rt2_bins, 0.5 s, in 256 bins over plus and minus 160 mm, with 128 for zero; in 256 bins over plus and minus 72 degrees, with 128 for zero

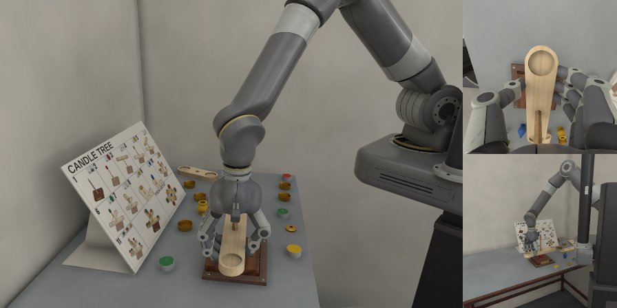R 261 488 94, 2 -1 -100, 75 67 1, 50, tips 0 -37 175, 30 36 178, 0 36 178, -30 36 178. Base. Camera -168 933 544, 66 -66 -34, -70 -71 3

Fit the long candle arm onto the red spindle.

0 128 128 125 128 128 129 195 128 115 132 128 136 130 128 136 130 128 136 130 128 128 128
